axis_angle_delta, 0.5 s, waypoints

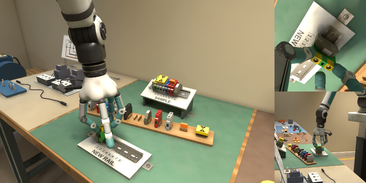R 552 -51 922, -2 -10 -99, 75 -66 5, 34, tips 0 -25 147, 101 -33 138, 16 22 147, -13 18 145, -102 -33 138. Camera 144 -244 1220, 89 21 -41, 23 -97 -1

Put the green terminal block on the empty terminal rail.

position: 0.0 0.0 -0.8; gripper: 2.0; thumb: 0.0 0.2 -0.1; index: 0.1 -0.1 -0.1; middle: -0.2 -0.3 -0.1; ring: 0.0 0.0 0.0; little: -0.4 -0.1 -0.3
